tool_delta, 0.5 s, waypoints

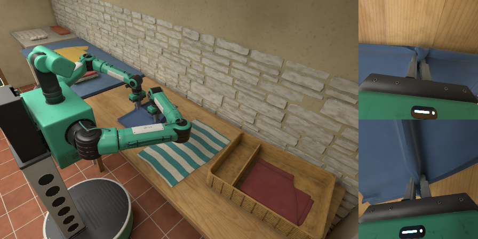R -115 881 1107, 0 100 0, 71 0 70, 11. L -257 882 1249, 1 100 0, 72 -1 69, 7. Base. Camera 915, 2 62 79, 100 -4 0

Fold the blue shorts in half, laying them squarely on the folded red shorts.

R500499445500500500495 L500500445500500500498 B500500500
